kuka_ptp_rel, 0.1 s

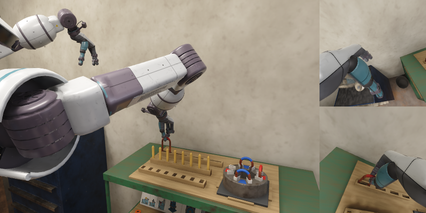R joints -56 147 46 84 67 -47 87, 875 -252 131, 0 1 -100, 94 -34 0, 0, tips 22 47 152, 25 70 155, 9 53 89. L joints 129 41 -80 88 -100 90 -134, 772 179 592, 0 0 -100, -100 0 0, 119, tips 21 14 152, 30 -130 154, 6 -130 154. Torso joints 528. Base. Camera -310 -596 582, 93 30 -20, 30 -95 -3

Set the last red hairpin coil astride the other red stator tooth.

R: PTP_REL {A1 1.48, A2 -0.57, A3 0.78, A4 0.54, A5 1.20, A6 -1.52, A7 -1.00}
R: GRIP(0.1)
R: SET_middle({middle_x 0.0, middle_y -0.6, middle_z -1.0})
L: PTP_REL {A1 0.28, A2 -0.06, A3 0.10, A4 -0.08, A5 0.02, A6 0.14, A7 -0.04}
SET_torso({t1 -1.3})
